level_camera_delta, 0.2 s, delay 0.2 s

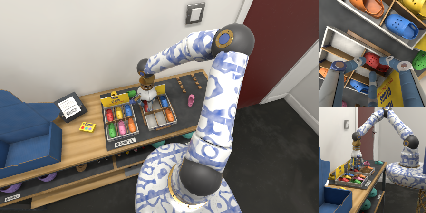R -65 677 465, -5 100 -1, -30 0 95, 35, tips 0 -26 147, 22 13 147, -23 13 147. Base. Head -17 56. Camera 733, 0 83 56, 100 0 0

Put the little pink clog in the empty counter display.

R501484500501499500504t500498500i503501500m498501500 B500500500
